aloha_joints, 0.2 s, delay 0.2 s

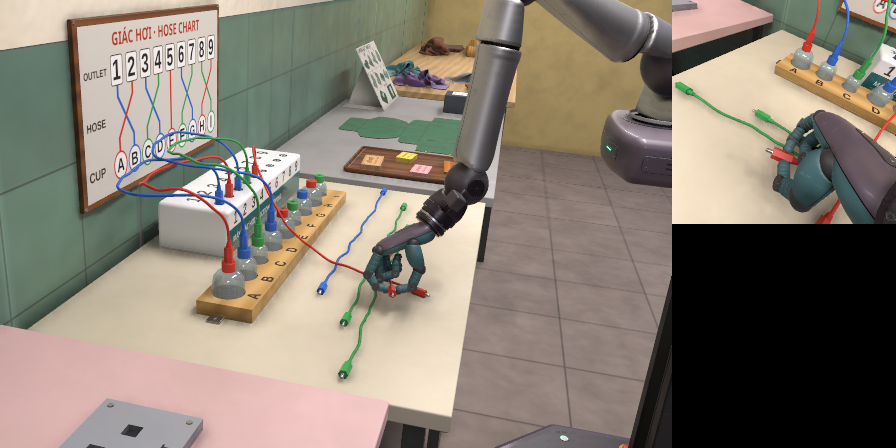R joints -24 68 6 103 -4 -32 27, 492 293 28, -6 37 -93, 99 16 0, 1, tips 17 36 106, 18 60 107, 6 45 62, -10 43 55, -22 42 50. Torso joints 794. Base. Camera 368 1385 566, 19 -92 -35, -97 -23 6
[-0.414, 1.189, 0.102, 1.795, -0.072, -0.567, 0.466, 0.02, 0.017, 0.036, 0.106, 0.018, 0.060, 0.107, 0.006, 0.045, 0.062, -0.010, 0.043, 0.055, -0.022, 0.042, 0.050, 0.794, 0.000, 0.000, 0.000]

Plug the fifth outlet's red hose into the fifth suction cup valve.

[-0.520, 1.068, 0.092, 1.992, 0.105, -0.658, 0.457, 0.00, 0.018, 0.045, 0.102, 0.019, 0.053, 0.104, 0.006, 0.045, 0.063, -0.011, 0.043, 0.055, -0.022, 0.042, 0.050, 0.794, 0.000, 0.000, 0.000]
